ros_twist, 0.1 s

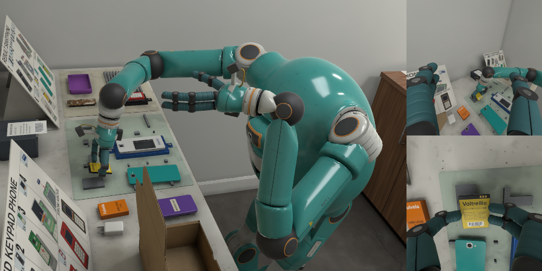R 590 -177 41, 20 2 -98, -17 -98 -5, 43, tips 0 -29 130, 12 30 131, -12 30 131. L 459 61 402, 63 -78 -7, -78 -63 1, 126, tips 0 75 145, 12 -74 147, -12 -74 147. Base. Camera 876 842 846, -44 -72 -54, -88 47 10

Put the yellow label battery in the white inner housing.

right_twist: {linear: {x: -0.154, y: -0.076, z: 0.021}, angular: {x: 0.10, y: -0.87, z: -0.01}}
right_gripper: {position: 0.028}
right_thumb: {thumb_x: 0.000, thumb_y: 0.000, thumb_z: 0.000}
right_index: {index_x: 0.000, index_y: 0.000, index_z: 0.000}
right_middle: {middle_x: 0.000, middle_y: 0.000, middle_z: 0.000}
left_twist: {linear: {x: 0.000, y: 0.000, z: 0.000}, angular: {x: 0.00, y: 0.00, z: 0.00}}
left_gripper: {position: 0.126}
left_thumb: {thumb_x: 0.000, thumb_y: 0.000, thumb_z: 0.000}
left_index: {index_x: 0.000, index_y: 0.000, index_z: 0.000}
left_middle: {middle_x: 0.000, middle_y: 0.000, middle_z: 0.000}
cmd_vel: {linear: {x: 0.000, y: 0.000}, angular: {z: 0.00}}
